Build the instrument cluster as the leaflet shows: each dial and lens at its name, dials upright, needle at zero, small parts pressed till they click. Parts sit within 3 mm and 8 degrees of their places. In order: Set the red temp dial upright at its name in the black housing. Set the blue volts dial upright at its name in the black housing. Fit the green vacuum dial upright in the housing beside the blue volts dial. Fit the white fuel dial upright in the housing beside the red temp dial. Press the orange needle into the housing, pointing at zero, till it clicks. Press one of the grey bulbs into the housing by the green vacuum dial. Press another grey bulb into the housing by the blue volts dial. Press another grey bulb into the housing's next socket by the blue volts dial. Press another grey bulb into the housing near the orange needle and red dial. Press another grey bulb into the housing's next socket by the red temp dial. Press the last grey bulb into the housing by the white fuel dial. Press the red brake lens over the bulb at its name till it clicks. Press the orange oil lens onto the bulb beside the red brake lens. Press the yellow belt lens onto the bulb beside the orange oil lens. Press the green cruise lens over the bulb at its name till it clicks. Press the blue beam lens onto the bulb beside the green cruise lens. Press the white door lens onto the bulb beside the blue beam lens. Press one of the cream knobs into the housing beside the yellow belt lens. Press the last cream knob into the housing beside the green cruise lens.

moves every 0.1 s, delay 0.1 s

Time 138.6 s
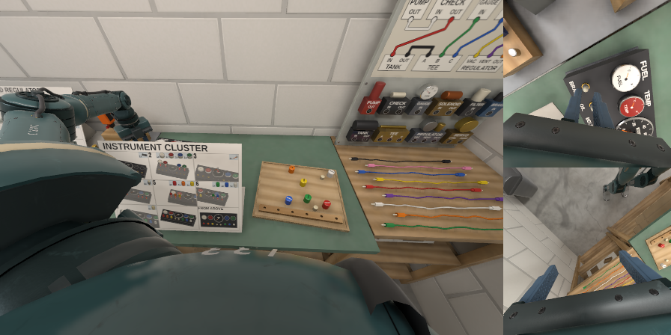C547 R638536230500600500415500552110e607499165 L389621391501600500568499573020e402543321 E531547

L547495504500493500500
L553496503500492499500
L556497501500492499500
L556497499500491500500
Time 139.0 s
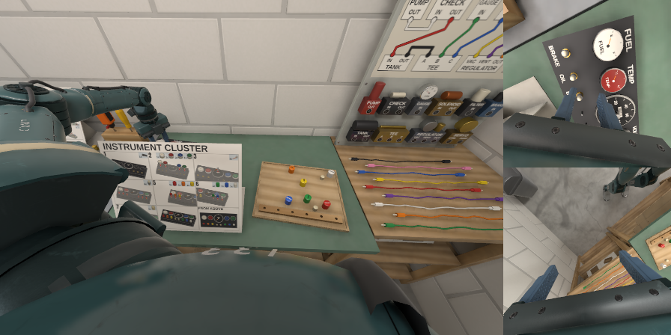C547 R638536230500600500415500552110e607499165 L409619392502600500561499579037e402540321 E531547

L555498498499491500500
L556499497499492499500
Re499500500 L555499495500492499500e514495511
L555500493500491500500
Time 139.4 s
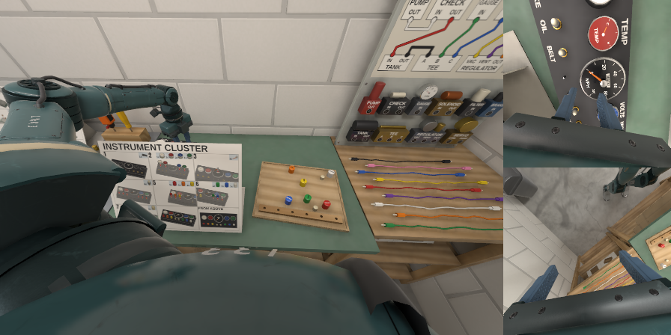C547 R638536230500600500415500552110e607499165 L433618391502600500551499586037e406540324 E531547

L554499493500491500500
L554500491500492500500
L554500490500492500500
L554500488500492499500e522498513
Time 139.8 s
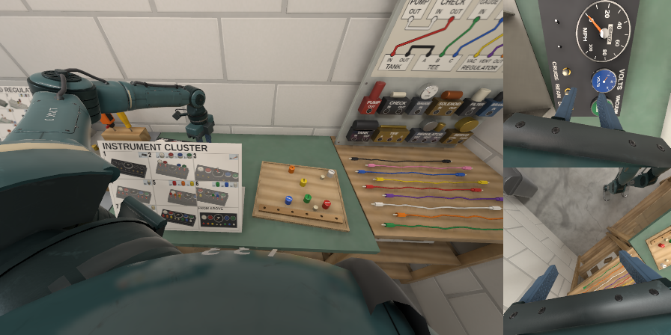C547 R638535230500600500415500552110e607499165 L456617388501600500540499592037e413538330 E531547

L553500487500492499500e524497513
L553500486500491500500e528498512
L553501485500491500500e531499513
L552501484500492500500e530499511
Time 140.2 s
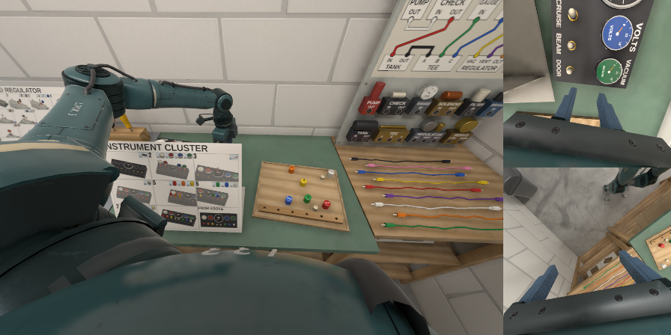C547 R638536230500600500415500552110e607499165 L479617382501600501528499596037e424537335 E531547

L552500483500492499500e532499510
L552501481500492499500e533501509
L552502480500492500500e535501507
L551502479499492500500e538501506
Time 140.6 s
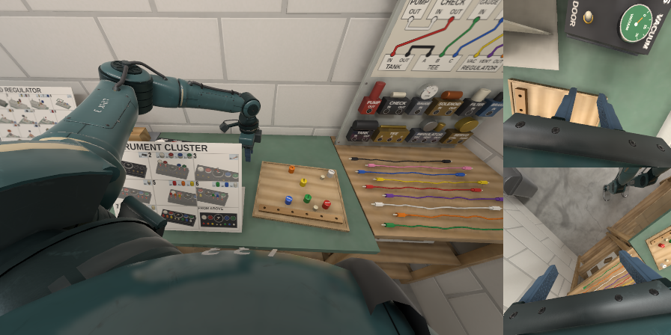C547 R638536230500600500415500552110e607499165 L501618375501600501516499599037e437537340 E531547

L550502478499491500500
L549502477500491500500
L549503475500492500500
L549503475500492499500e541502498
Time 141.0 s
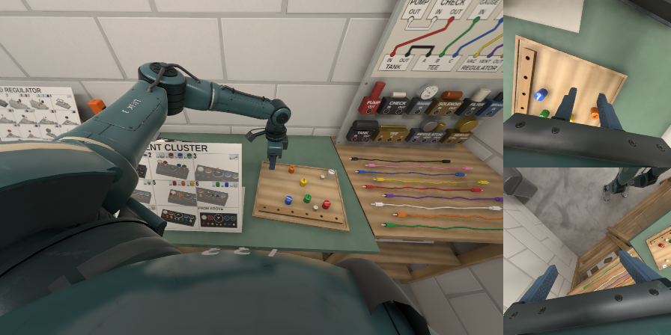C547 R638536230500600500415500552110e607499165 L523619365500600500503500600037e454538341 E531547

L548504473500492499500
L547504472501492500500
L546505471500492500500
L545507470500492500500e541508487
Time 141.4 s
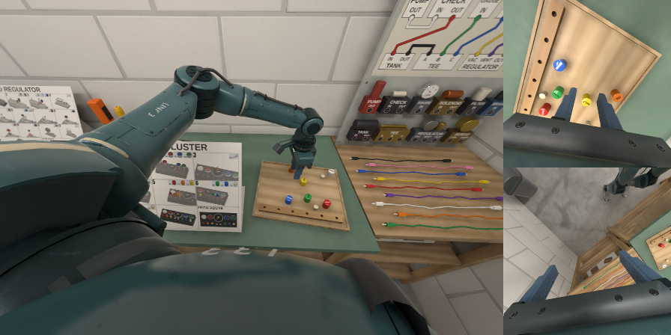C547 R638535230500600500415500552110e607498165 L543620354500600501491499600037e472539340 E531547

L544508469500492500500e540508484
L542510468500492499500e539508482
L538512469500492499500
L530514474500494500500
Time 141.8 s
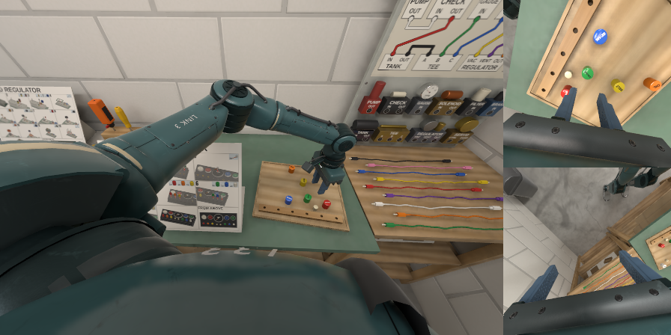C547 R638536230500600500415500552110e607499165 L561624340501600500479500598037e489543333 E531547

L521517481500495500500
L511514490
L504507496501499499500
hold
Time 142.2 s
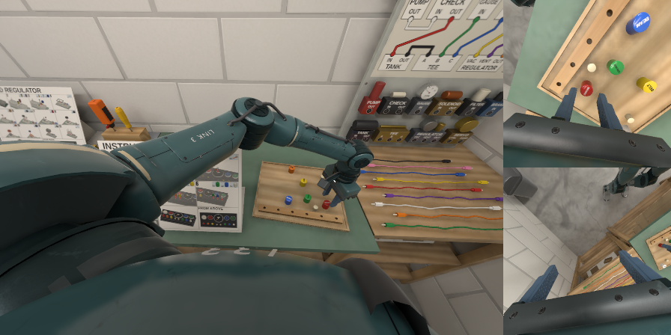C547 R638536230500600500415500552110e607499165 L569630333500600500473500596037e499549326 E531547

L500500500500500500500
hold
hold
L500508500
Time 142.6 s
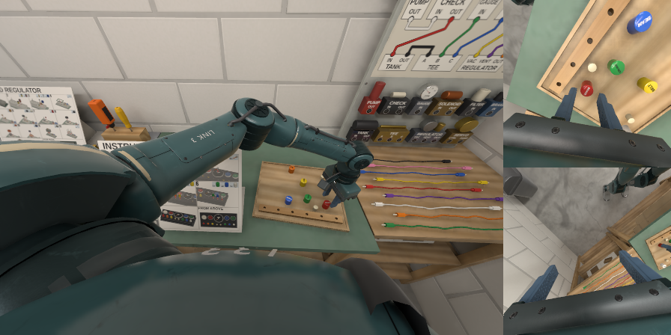C547 R638536230500600500415500552110e607499165 L569630333500600501473499596037e499549326 E531547

L499515499
L499516499
L500512500
L500507500
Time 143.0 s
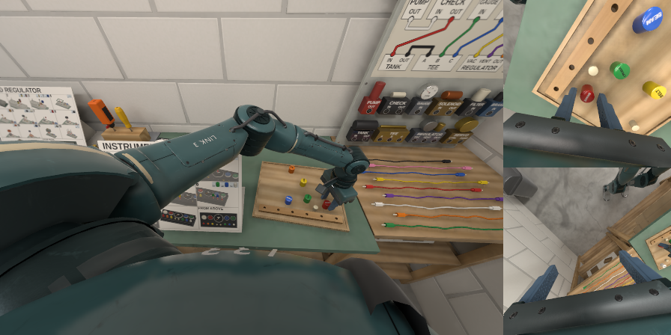C547 R638536230500600500415500552110e607499165 L569636333500600501473500596037e500552325 E531547

L500503500
hold
L500500500500500500463
hold
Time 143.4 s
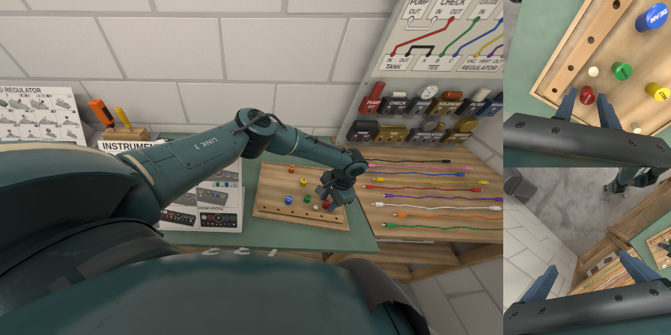C547 R638536230500600500415500552110e607499165 L569637333501600501473499596037e500553325 E531547

hold
hold
hold
hold
L500498500
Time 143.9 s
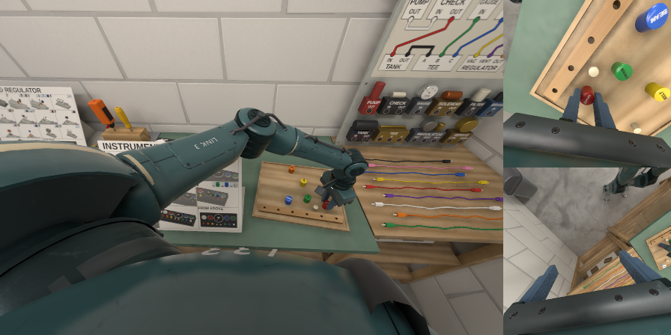C547 R638536230500600500415500552110e607499165 L569637333501600501473499596023e500553325 E531547

L500487500
L499474502e497480507
L495469508
L489470516
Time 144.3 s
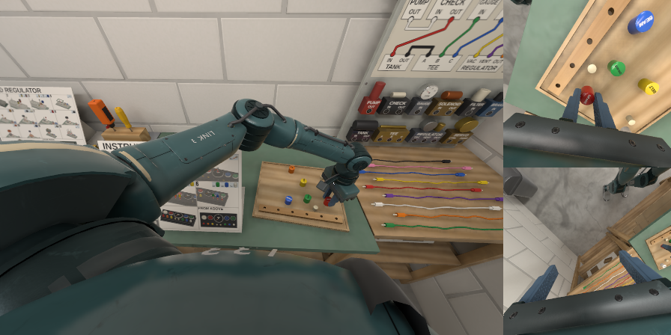C547 R638536230500600500415500552110e607499165 L569630334501600501473499596023e499550326 E531547

L480475528500501500500
L472479537
L467483540499502500500
L464486539e468489515
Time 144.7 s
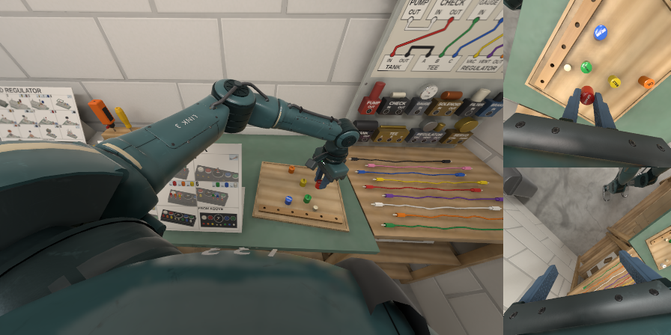C547 R638536230500600500415500552110e607499165 L559620346501600501474499597023e490543333 E531547

L462489539500501500500
L461491537501501501500
L459493536500502501500
L457494535e467494508
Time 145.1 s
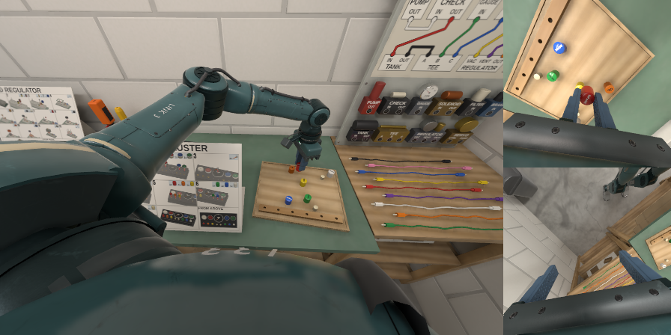C547 R638536230500600500415500552110e607499165 L543615362501600501477499597023e476539338 E531547

L455495533500501500500
L455495531500501500500
L454495530500501500500
L453496528500502500500e468498501
